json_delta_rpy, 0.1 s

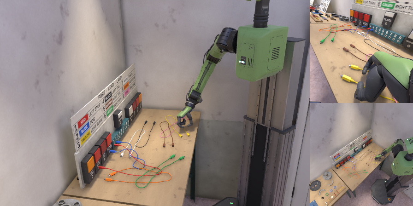R 171 -387 33, 10 37 -92, 96 -28 -1, 12, tips 17 28 107, 17 67 108, 6 43 74, -10 41 66. Base. Camera 1206 824 877, -51 -77 -39, -82 57 -4

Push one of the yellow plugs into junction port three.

{"arm": {"position": {"x": 1.8, "y": 5.6, "z": -1.1}, "rotation": {"roll": -0.5, "pitch": -0.4, "yaw": 0.0}, "grip": 0.10, "thumb": {"thumb_x": 0.0, "thumb_y": 2.0, "thumb_z": -1.0}, "index": {"index_x": 0.2, "index_y": -3.3, "index_z": -0.5}, "ring": {"ring_x": 0.0, "ring_y": 0.0, "ring_z": -1.1}}}
